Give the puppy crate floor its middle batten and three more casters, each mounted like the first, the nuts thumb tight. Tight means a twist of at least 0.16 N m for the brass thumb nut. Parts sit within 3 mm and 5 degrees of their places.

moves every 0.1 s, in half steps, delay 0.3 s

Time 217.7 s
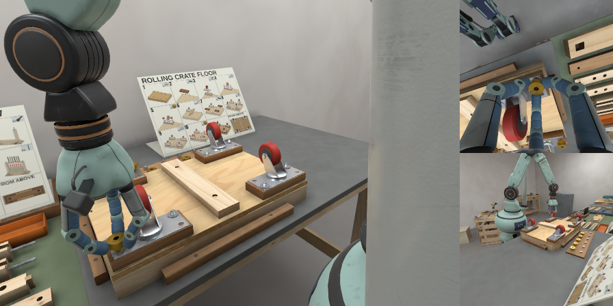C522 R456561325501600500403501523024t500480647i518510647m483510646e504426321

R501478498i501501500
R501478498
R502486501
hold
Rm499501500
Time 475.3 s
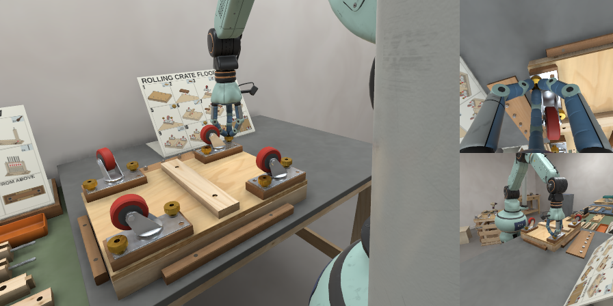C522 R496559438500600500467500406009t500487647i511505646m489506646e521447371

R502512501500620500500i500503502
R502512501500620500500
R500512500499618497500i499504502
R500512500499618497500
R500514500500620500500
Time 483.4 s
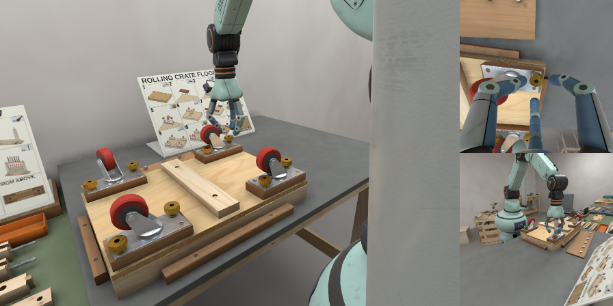C522 R496556437501600500597499524041t500473647i525516647m473514647e521446370

hold
hold
R500512500501500503500
R500524500
R500528500
R499524502
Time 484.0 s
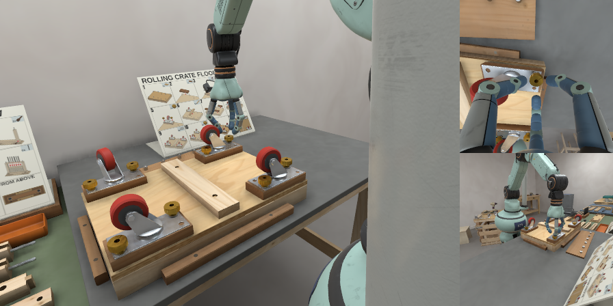C522 R496557438500600500597500524037t500474647i523513647m477513647e521446370

R500514500
R500504500
hold
hold
Rt500505500i495497500m504498500
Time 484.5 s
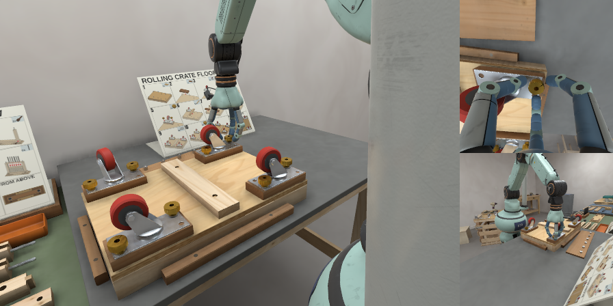C522 R496562438500600500597500524037t500474647i523513647m477513647e520448372

hold
Rt500505500i495497500m504498500
Rt500505500i495497500m504498500
Rt500505500i495497500m504498500
Rt500500499i499499500m504498500
Rt500505498i493496496m506496497
Rt500515493i481489489m518490490
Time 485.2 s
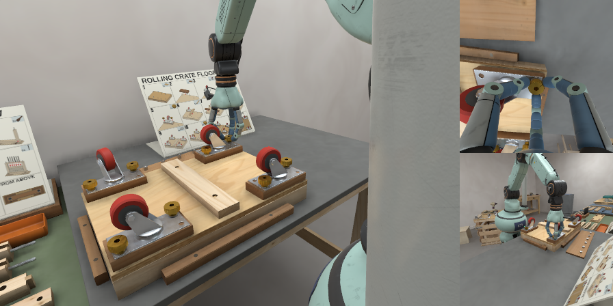C522 R496562438500600500597500524024t500480647i517510648m482510647e520448372

Rt500523488i472484480m527485481
Rt500518491i477487486m522488487
R500500500502502501500
R500500500502510501500i478486486
R500500500500518500500
R500500500500520500500
R500500500500520500500
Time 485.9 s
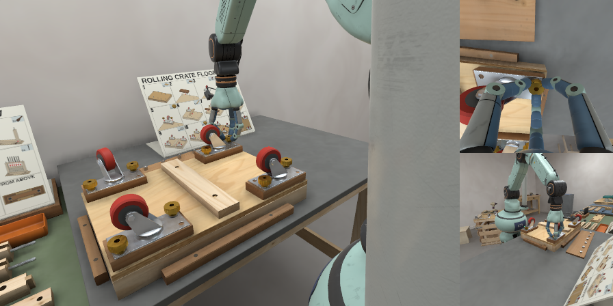C522 R496562438499600501598501521021t500482646i516509646m484509646e521448372

R500500500500520500500t500518491i475488485m521486486
R500500500500518500500t500521489i472487482m523483483
R500500500500516500500t500523487i469486479m525481481
R499500502500516500500t500524486i468485477m526480479
R499498502500516500500m526480480
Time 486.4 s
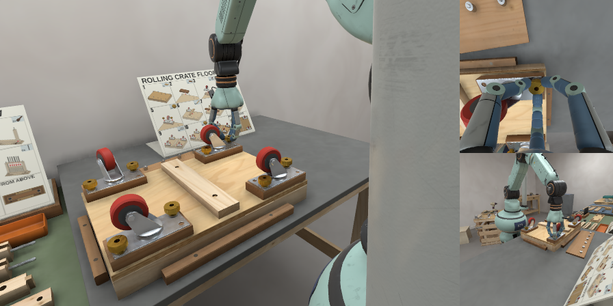C522 R496562438499600501600501502021t500482646i517507646m486511646e521448372

R500498500500514500500i467486478
R500500500500514500500
R499500502500514500500
R499498502500512500500i467487478m525479480
R500498500500512500500
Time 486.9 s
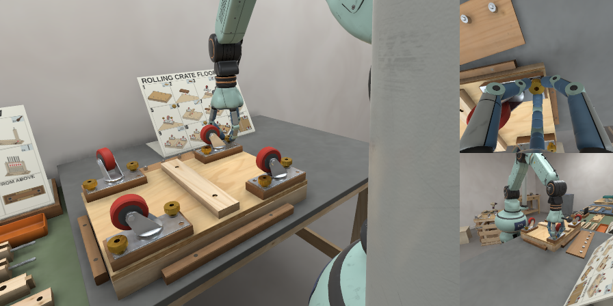C522 R496562437499600501600501490020t500482646i517507646m486511646e520448372

R500500500500512500500m524477480
R500498500500512500500i466488478
R500498500500512500500
R500500500500512500500
R500498500500510500500
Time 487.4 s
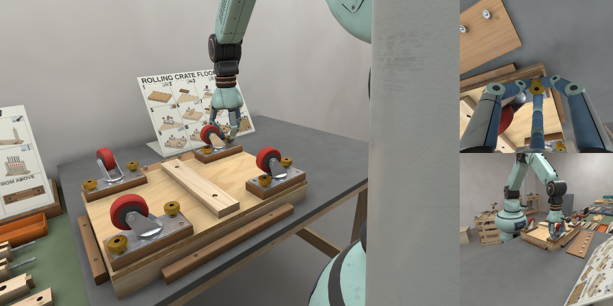C522 R496562438500600501598501479020t500482646i517507646m486511646e520448372

R500498500500510500500t501523487i465489477m523476479
R500500500500510500500
R500498500500510500500
hold
Rt501523487i465490477m522475480
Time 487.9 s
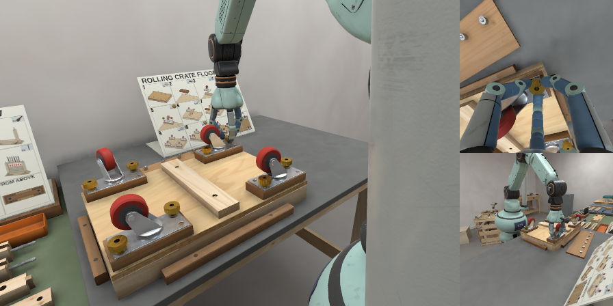C522 R496562438500600501595501470020t500482646i517507646m486511646e520448372

hold
hold
hold
Rt501523487i464491477m522474479
hold
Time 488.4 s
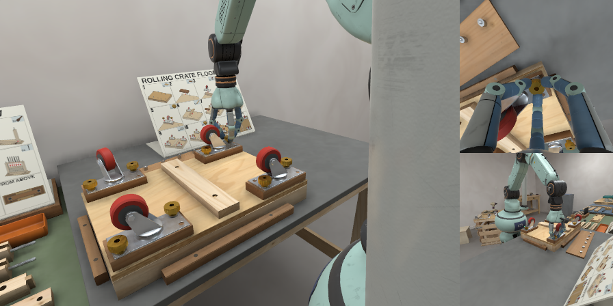C522 R496562438500600501595500468020t500482646i517507646m486511646e520448372

hold
Rt501512494i481493490m514488491
Rt500501500i500499500m501501500
Rt500498500i502500500m499501500
R500498500t500496500i503502500m497502500
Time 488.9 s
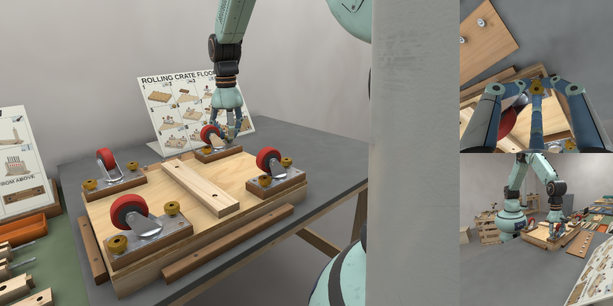C522 R496562438500600501595500468021t500482646i517508646m485511646e520448372

Rt500491500i507505500m492503500
Rt500490500i507507499m490503500
Rt500494501i505505500m493502501
Rt500498500
R500490500m499500500
R500470500
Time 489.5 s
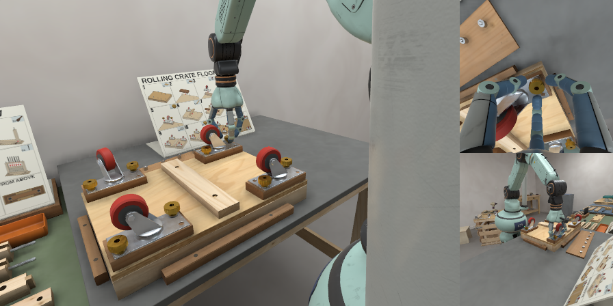C522 R496562438500600501594501467040t500472646i525513646m477515646e520448372

R500448500i499500500
R500426500
R500414500
R501404503
R502414501
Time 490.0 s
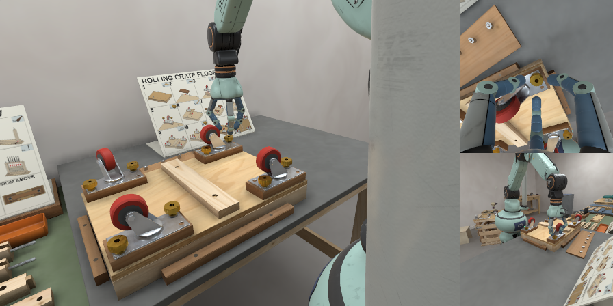C522 R496551438500600501594501467042t500471646i525515647m475515646e522443368

R500430500
R500458500
R499482502
hold
hold
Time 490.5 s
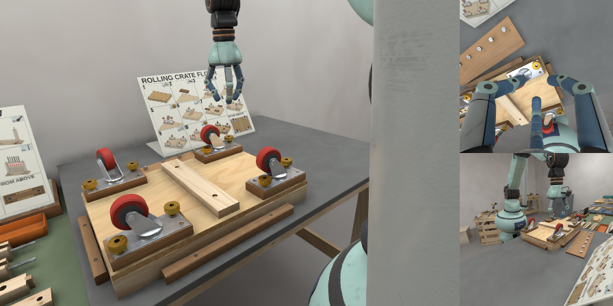C522 R496530438500600501594501467042t500471646i525515647m475515646e525436362

hold
hold
hold
R500502500
hold
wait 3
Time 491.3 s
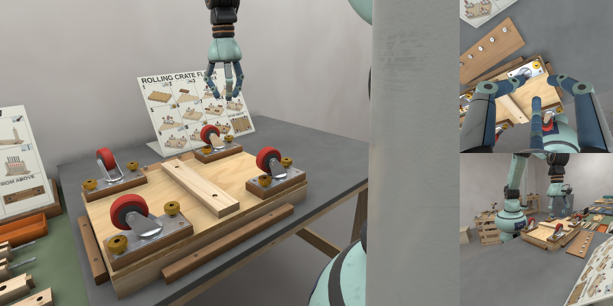C522 R496530438500600501594500467042t500471646i525515647m475515646e525436362

hold
hold
hold
hold
hold
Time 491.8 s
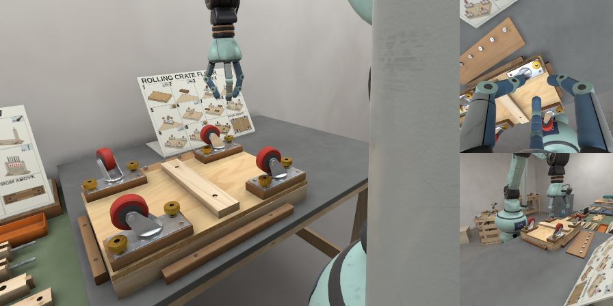C522 R496530438500600501594500467042t500471646i525515647m475515646e525436362

hold
hold
hold
hold
hold
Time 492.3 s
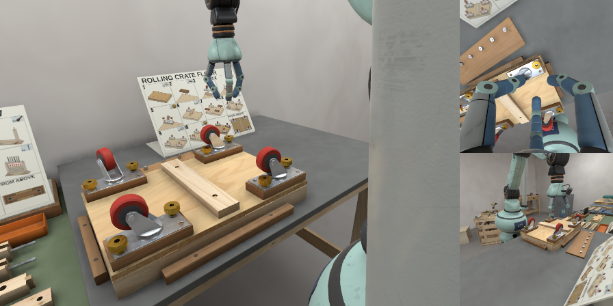C522 R496530438500600501594500467042t500471646i525515647m475515646e525436362

done
